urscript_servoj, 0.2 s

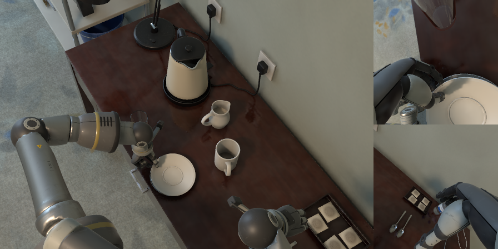R joints 139 28 -79 112 -99 98 -98, 585 -13 401, 0 0 -100, 100 0 0, 81, tips 13 -10 103, 18 89 104, 3 90 105, -11 90 102, -24 88 86. L joints -39 89 41 112 81 -69 143, 497 425 43, 30 -52 -80, 41 -69 60, 6, tips 13 -31 104, 25 -49 103, 6 -50 103, -9 -36 48, -19 -35 44. Torso joints 162. Camera 232 -170 1369, 28 43 -86, 85 -53 1
servoj([2.4291, 0.4854, -1.3865, 1.9537, -1.7318, 1.7146, -1.7037]) # right
rq_move(0) # right
set_thumb([0.013, -0.010, 0.103]) # right
set_index([0.018, 0.089, 0.104]) # right
set_middle([0.003, 0.090, 0.105]) # right
set_ring([-0.011, 0.090, 0.102]) # right
set_little([-0.024, 0.088, 0.086]) # right
servoj([-0.6871, 1.5587, 0.7163, 1.9537, 1.4059, -1.1957, 2.5033]) # left
rq_move(237) # left
set_thumb([0.013, -0.031, 0.104]) # left
set_index([0.025, -0.049, 0.103]) # left
set_middle([0.006, -0.050, 0.103]) # left
set_ring([-0.009, -0.036, 0.048]) # left
set_little([-0.019, -0.035, 0.044]) # left
set_torso([0.162])

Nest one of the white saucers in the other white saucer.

servoj([-0.6799, 1.5306, 0.7201, 1.9462, 1.4001, -1.2085, 2.4732]) # left
rq_move(238) # left
set_thumb([0.013, -0.031, 0.103]) # left
set_index([0.024, -0.049, 0.104]) # left
set_middle([0.005, -0.050, 0.103]) # left
set_little([-0.018, -0.035, 0.044]) # left
